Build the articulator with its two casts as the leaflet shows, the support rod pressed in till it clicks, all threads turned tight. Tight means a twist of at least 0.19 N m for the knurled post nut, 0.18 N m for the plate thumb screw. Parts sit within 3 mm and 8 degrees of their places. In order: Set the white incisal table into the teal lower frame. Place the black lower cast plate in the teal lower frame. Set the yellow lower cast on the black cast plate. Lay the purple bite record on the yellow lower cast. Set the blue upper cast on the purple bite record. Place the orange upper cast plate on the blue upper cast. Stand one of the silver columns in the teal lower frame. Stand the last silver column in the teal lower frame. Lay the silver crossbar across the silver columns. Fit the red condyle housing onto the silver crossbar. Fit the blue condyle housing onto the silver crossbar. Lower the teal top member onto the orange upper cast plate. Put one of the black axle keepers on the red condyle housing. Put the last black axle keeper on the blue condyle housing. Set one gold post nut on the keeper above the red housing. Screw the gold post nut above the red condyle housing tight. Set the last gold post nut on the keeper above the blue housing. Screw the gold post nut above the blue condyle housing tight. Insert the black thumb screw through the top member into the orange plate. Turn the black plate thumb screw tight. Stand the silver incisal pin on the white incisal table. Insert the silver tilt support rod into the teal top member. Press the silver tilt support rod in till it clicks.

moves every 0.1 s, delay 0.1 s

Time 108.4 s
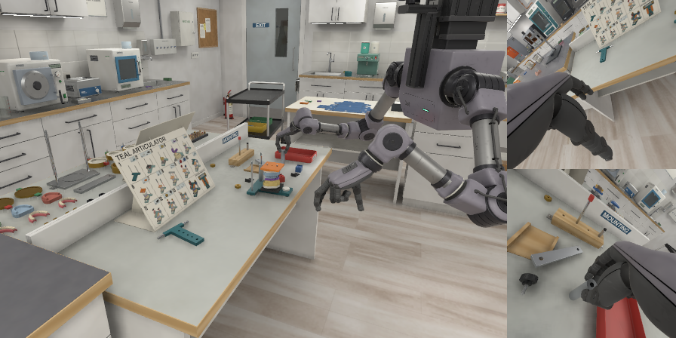C521 R536639674499600501422498562014t515532624i522561625m505561625r489540564l473538558e637606658 L557605456500600500600500492096t515510624i526397625m505396625r489460566l473463559e651599443

Rt501513496m500492497r500500497
Rr500500497l500500498
Rl500500498
Rr500500497l500500498
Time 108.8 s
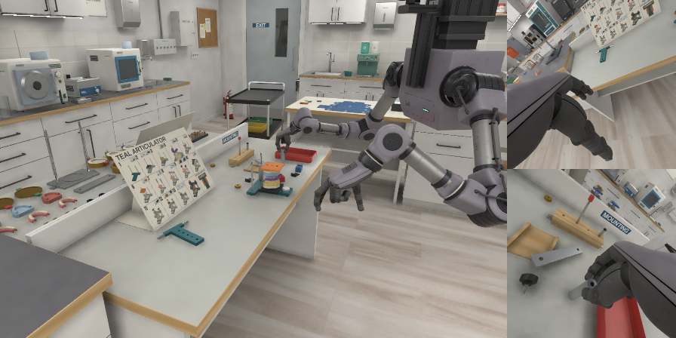C521 R536639674499600501422498562013t515532624i522560625m505561626r489540561l473538556e637606658 L557605456500600500600500492096t515510624i526397625m505396625r489460566l473463559e651599443

R500498500
R500488500r500501497l500501498
R500475500
R499461501
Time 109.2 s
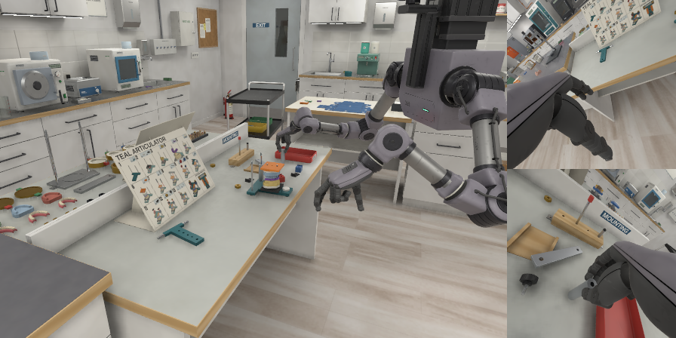C521 R536636674499600501422498562013t515532624i522560625m505561626r488541558l473538554e636605661 L557605456500600500600500492096t515510624i526397625m505396625r489460566l473463559e651599443

R499452501r500501498l500501498
R500449500
R500449499
R497447494499497500500
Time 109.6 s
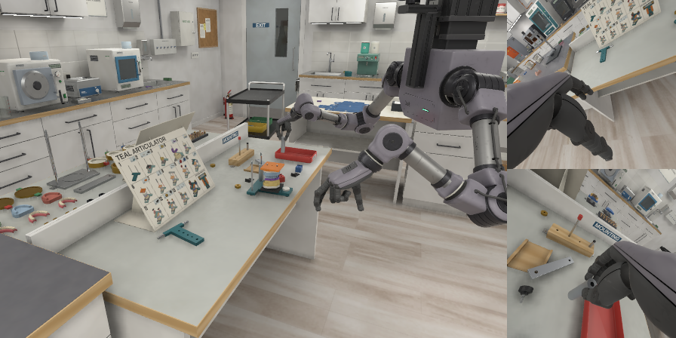C521 R535614674498600501422498562013t515532624i522560625m505561626r488542556l472539552e632596670 L557605456500600500600500492096t515510624i526397625m505396625r489460566l473463559e651599443

R494446487499492501500
R488457471499482503500
R482473455499472505500
R477487445498467506500
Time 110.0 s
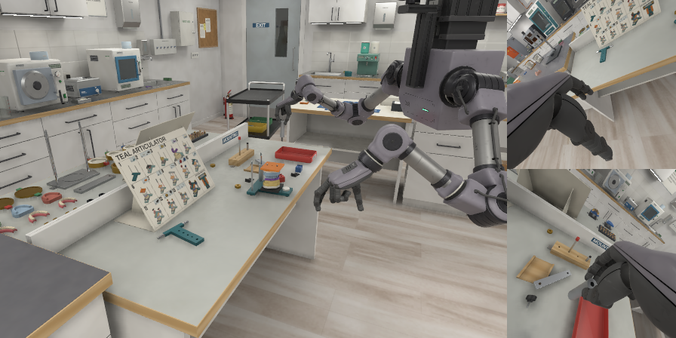C521 R531596662494600499409495542013t515532624i522560625m505561626r488542556l472539551e624593670 L557605456500600500600500492096t515510624i526397625m505396625r489460566l473463559e651599443

R476495445498466507500
R476500446498466507500
R476501445498465507500
R476501445498466507500
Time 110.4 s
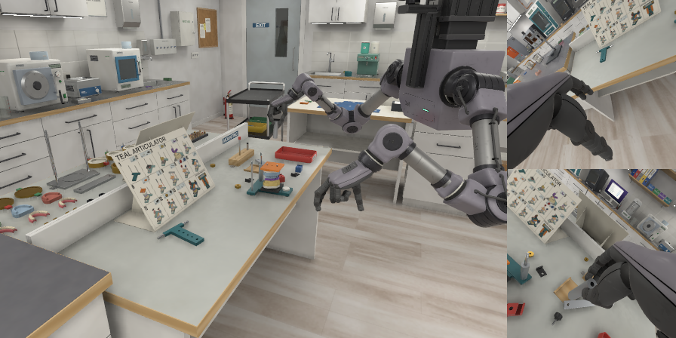C521 R522595642488599493401488501013t515532624i522560625m505561626r488542556l472539551e615600656 L557605456500600500600500492096t515510624i526397625m505396625r489460566l473463559e651599443

R476501445498466507500
R476501446498467507500
R475500445498466507500
R476500446498466506500
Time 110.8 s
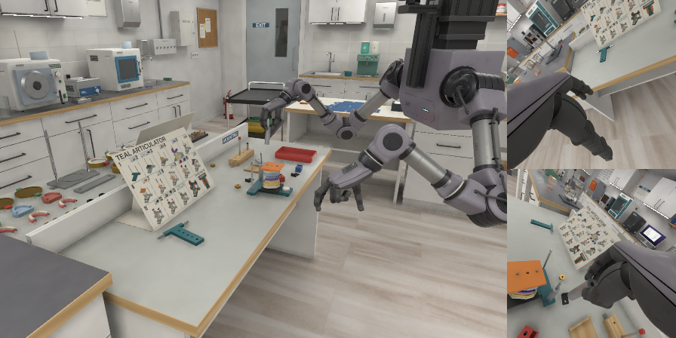C521 R512595619484597484414478454013t515532624i522560625m505561626r488542556l472539551e603601639 L557605456500600500600500492096t515510624i526397625m505396625r489460566l473463559e651599443

R476501447498466506500
R476501447498467506500
R478502451498470506500
R485510466498479505500
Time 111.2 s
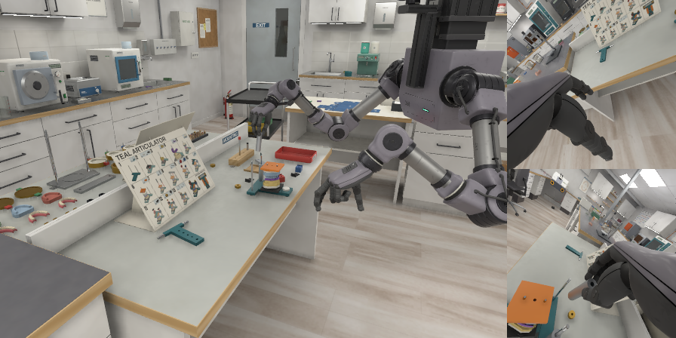C521 R502595596486595474447470420013t515532624i522560625m505561626r488542556l472539551e588594624 L557605456500600500600500492096t515510624i526397625m505396625r489460566l473463559e651599443

R492517481499488503500
R498515493
R499506498500499500500
hold
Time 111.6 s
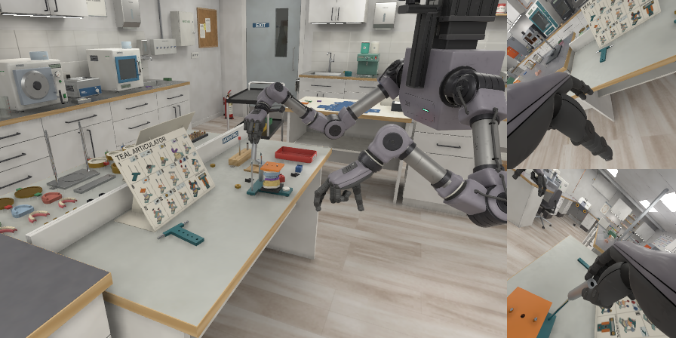C521 R500600588487595470462468413013t515532624i522560625m505561626r488542556l472539551e587593620 L557605456500600500600500492096t515510624i526397625m505396625r489460566l473463559e651599443

hold
hold
hold
R501500501499501503500
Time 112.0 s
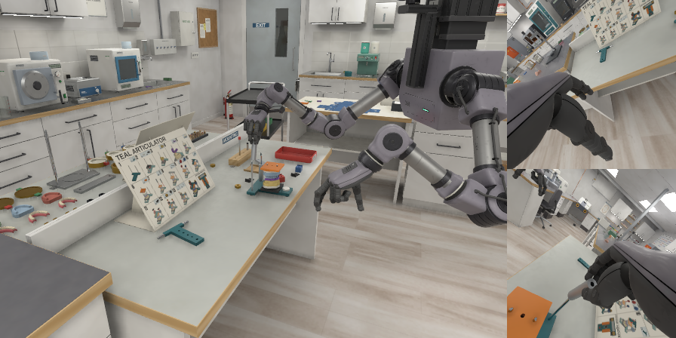C521 R499600588487595470462468413013t515532624i522560625m505561626r488542556l472539551e586593620 L557605456500600500600500492096t515510624i526397625m505396625r489460566l473463559e651599443

R501501501499501505500
R501502501499501504500
R499502500
R499502499
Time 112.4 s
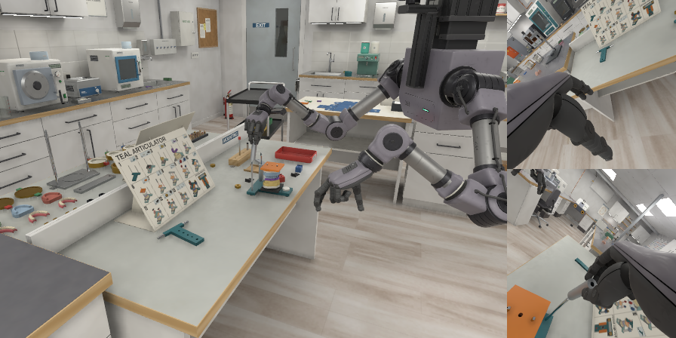C521 R499600588482593469462465414013t515532624i522560625m505561626r488542556l472539551e589595621 L557605456500600500600500492096t515510624i526397625m505396625r489460566l473463559e651599443

hold
R499501498t500512496m500491496r500501500l500501499
R499501497
R499501497501500500500
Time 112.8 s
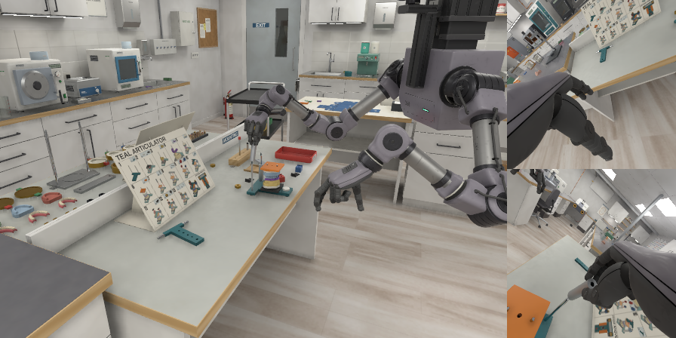C521 R499601588482593469462465414013t515532624i522560625m505561625r488543556l472540551e589595620 L557605456500600500600500492096t515510624i526397625m505396625r489460566l473463559e651599443

R499501497503500499500
R497500494507500496500
R495498490513500494500
R493498487518500492500
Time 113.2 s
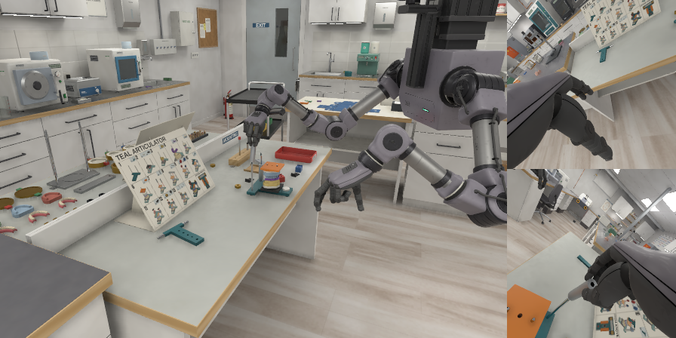C521 R498602586487597479461475411013t515532624i522560625m505561625r488543556l472540550e585592614 L557605456500600500600500492096t515510624i526397625m505396625r489460566l473463559e651599443

R493499486519500492500
R496499490513500494500
hold
hold
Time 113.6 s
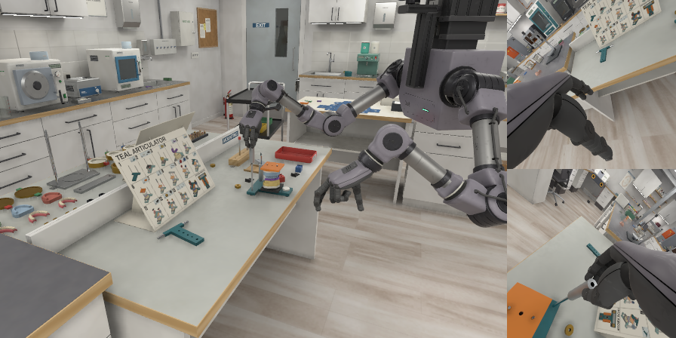C521 R497601582495600497460495409013t515532624i522560625m505561625r488543556l472540550e580585603 L557605456500600500600500492096t515510624i526397625m505396625r489460566l473463559e651599443

hold
R500512500
R500526500
R501535500
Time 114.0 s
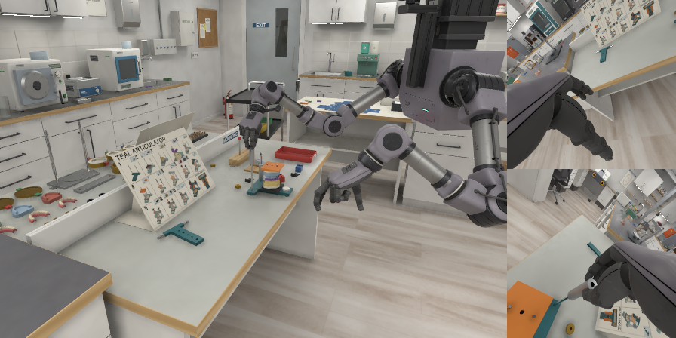C521 R497608582495600497460495409013t515532624i522560625m505561625r488543556l472540550e581587604 L557605456500600500600500492096t515510624i526397625m505396625r489460566l473463559e651599443

R500536500
R500537500
R500538500501500500500
R500537500
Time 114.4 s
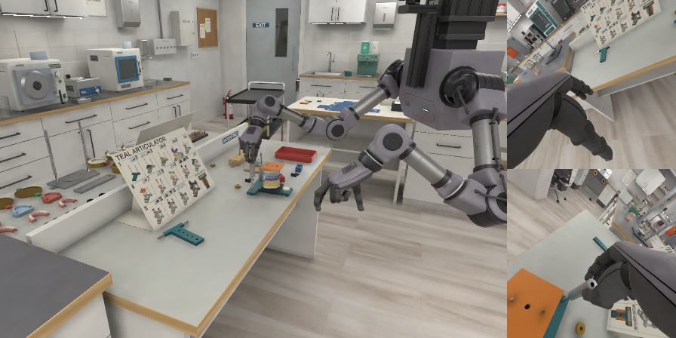C521 R497622582495600498460496409013t515532624i522560625m505561625r488543556l472540550e584591604 L557605456500600500600500492096t515510624i526397625m505396625r489460566l473463559e651599443

R500534500500500500500
R500527501
R500519501
R500509500
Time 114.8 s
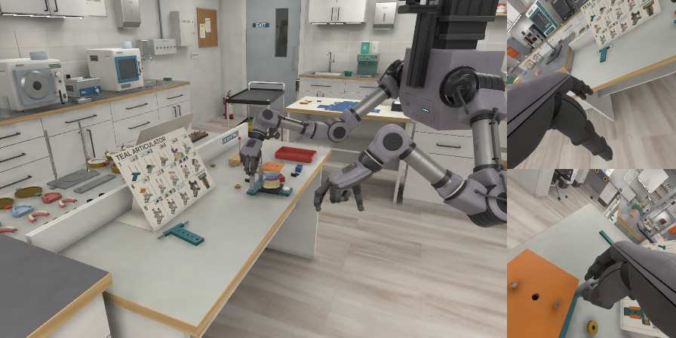C521 R497634582495600498460496409013t515532624i522560625m505561625r488543556l472540550e586592604 L557605456500600500600500492096t515510624i526397625m505396625r489460566l473463559e651599443

R500503500
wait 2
Rt501510497i500496499m500493497
Rt500503499i500499499m500498499
Rt500499500i500501500m500501500
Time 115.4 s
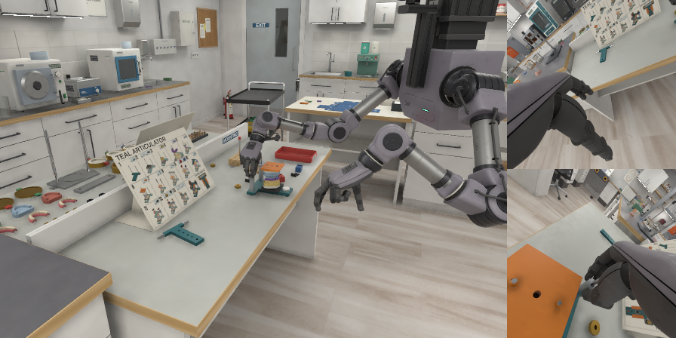C521 R497634582495600498460496409014t515531624i522560625m505561625r488543556l472540550e586592604 L557605456500600500600500492096t515510624i526397625m505396625r489460566l473463559e651599443

hold
Rt500499500i500501500m500501500
R500498500i500501500m500501500
R500487500t500497500i500503500m500503500
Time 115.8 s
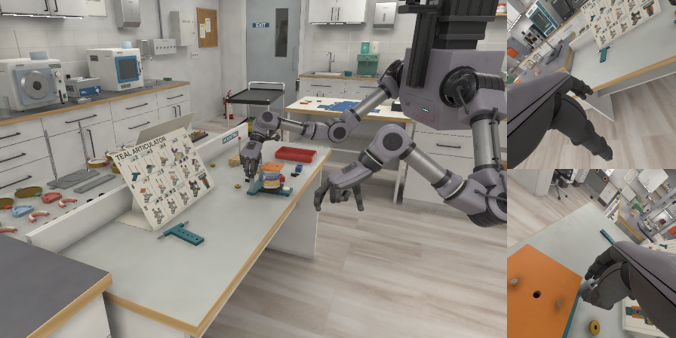C521 R497634582495600498460496409018t514530624i522562625m505563626r488543556l472540550e586592604 L557605456500600500600500492096t515510624i526397625m505396625r489460566l473463559e651599443

R500474500t500493500i501507500m500508499r500499503l500499502
R499463500t500490500i501511500m500510499r500499505l501498505
R500459500t500491500i501511500m500510500r500499505l501498506
R500456500r500499506l500498506
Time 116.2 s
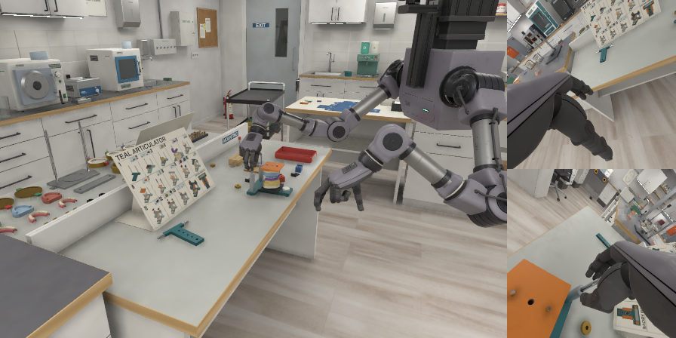C521 R497621582495600498460496409036t514521624i523572625m505573625r488542560l473538555e584591604 L557605456500600500600500492096t515510624i526397625m505396625r489460566l473463559e651599443

R500458504500501500500t501497500r500499505l500499504
R503471526499506499500r500499504
R508486554498513498500
R513497580497519498500r500499501l500500501
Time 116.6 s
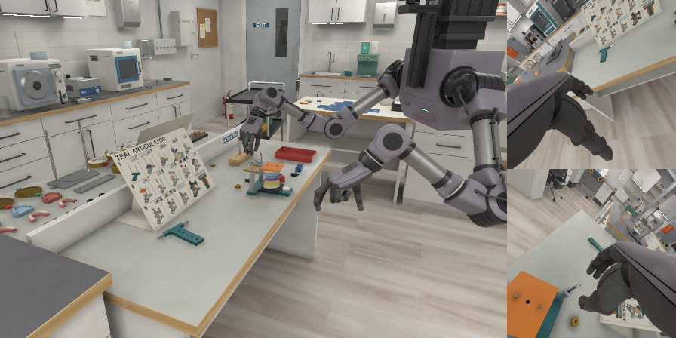C521 R499608597496600497448495414042t515518624i523575625m505576625r489540565l473537559e584590611 L557605456500600500600500492096t515510624i526397625m505396625r489460566l473463559e651599443

R515500595496523498500
R517501610496527498500
R518501616496529498500
R517502610496527498500
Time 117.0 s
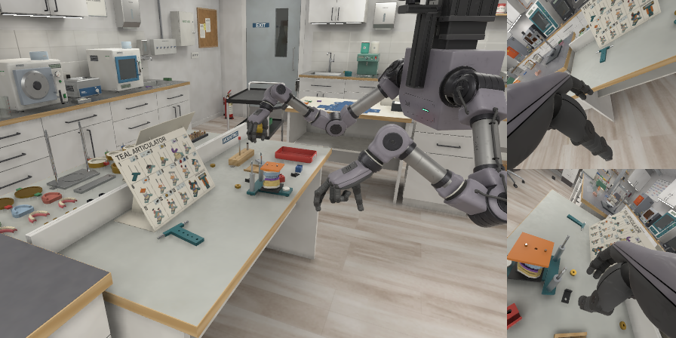C521 R505608637496600493423493437042t515518624i523575625m505576625r489540566l473537559e597593647 L557605456500600500600500492096t515510624i526397625m505396625r489460566l473463559e651599443

R515506596496524499500
R510522571497518499500
R507538547499511500500
R503543522500505500500
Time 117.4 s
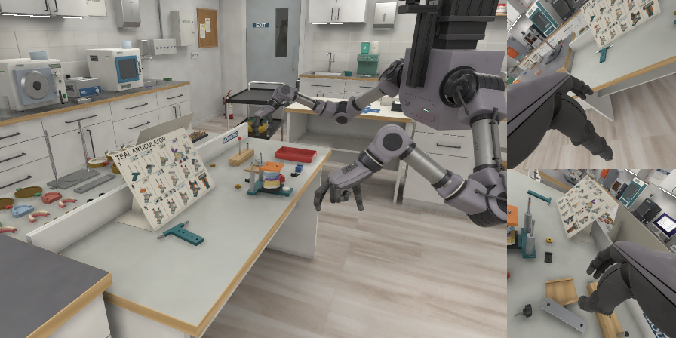C521 R509619670496599489408492461042t515518624i523575625m505576625r489540566l473537559e609587667 L557605456500600500600500492096t515510624i526397625m505396625r489460566l473463559e651599443

R502540507
R500537500
R500535499
R500533500
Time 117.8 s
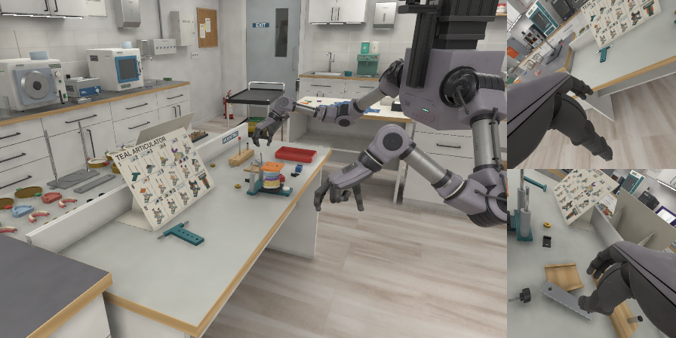C521 R509634670496599489408492461042t515518624i523575625m505576625r489540566l473537559e610591663 L557605456500600500600500492096t515510624i526397625m505396625r489460566l473463559e651599443

R500532500
R500531499
R500527499
R500516500
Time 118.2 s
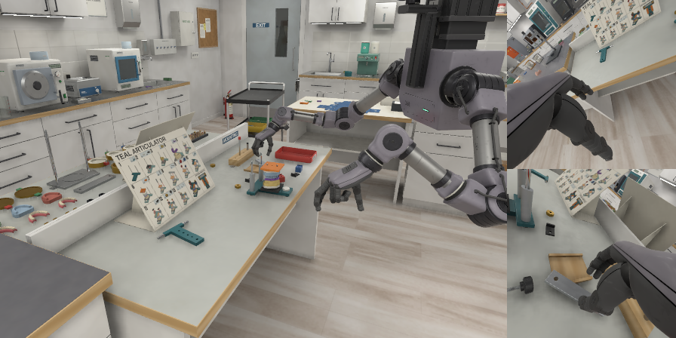C521 R509645670496599489408492461042t515518624i523575625m505576625r489540566l473537559e609594659 L557605456500600500600500492096t515510624i526397625m505396625r489460566l473463559e651599443

hold
hold
R500500500
R500502500
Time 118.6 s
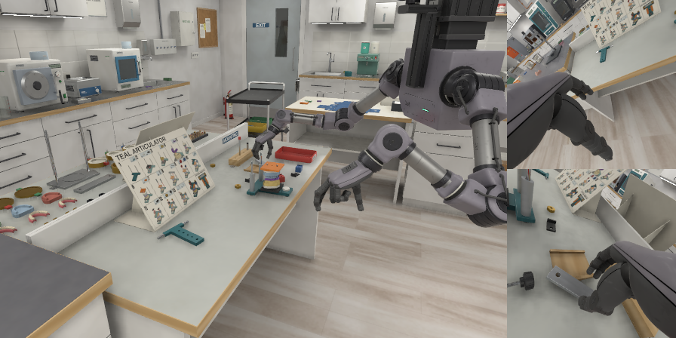C521 R509647670496599490408492461042t515518624i523575625m505576625r489540566l473537559e608594659 L557605456500600500600500492096t515510624i526397625m505396625r489460566l473463559e651599443

R500508499
R500514499500500501500
R500516499
R500513499
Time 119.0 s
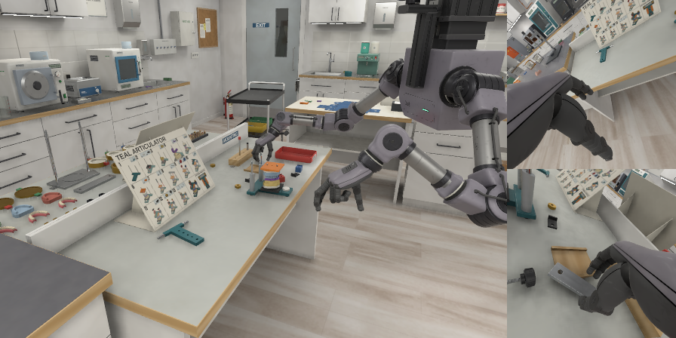C521 R509651670495599489408491461042t515518624i523575625m505576625r489540566l473537559e608595657 L557605456500600500600500492096t515510624i526397625m505396625r489460566l473463559e651599443

R500507500
hold
hold
hold
hold
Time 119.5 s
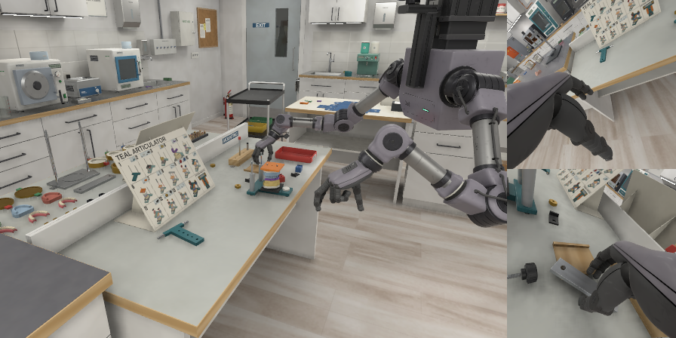C521 R509653670495599490408491461042t515518624i523575625m505575625r489540566l473537559e607595656 L557605456500600500600500492096t515510624i526397625m505396625r489460566l473463559e651599443

R500500500t500501500m500498500
Rt500505500i500496500m500495500
Rt500508500i499493500m500492500
Rt500510500i499490500m500490500
Rt499500500i500501500m500499500
Rt500504499i500499500m500497499r500500499l500500499
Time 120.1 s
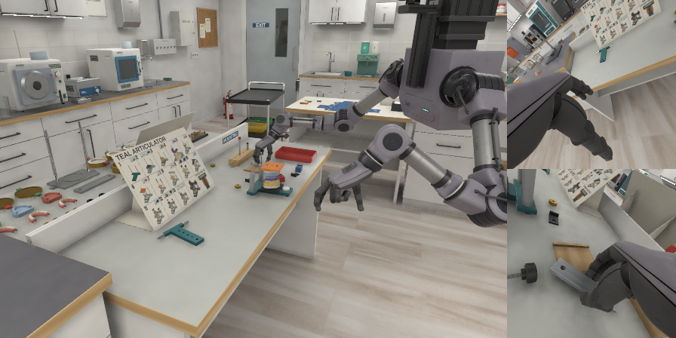C521 R509653670495599490408491461026t515526624i522568625m505567626r489540566l473537559e607595656 L557605456500600500600500492096t515510624i526397625m505396625r489460566l473463559e651599443

Rt501509498i500498499m500496498r500500497l500500497
Rt501513497i499493499m500493498
Rr500500497
Rr500500497l500500498
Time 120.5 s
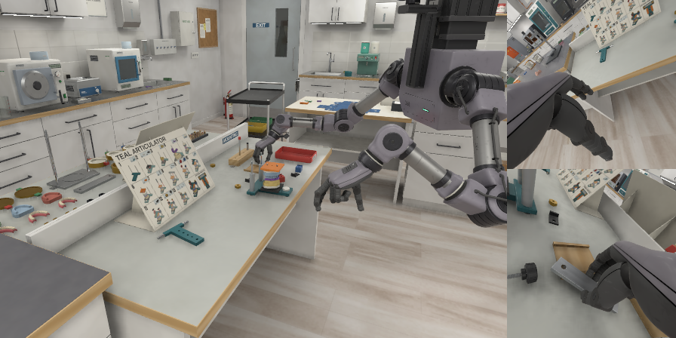C521 R509653670495599490408491461024t515528624i522567625m505566625r489540563l473537557e607595656 L557605456500600500600500492096t515510624i526397625m505396625r489460566l473463559e651599443

Rm500493498l500500498
Rr500500497l500500498
Rr500501497l500500498
R500498500
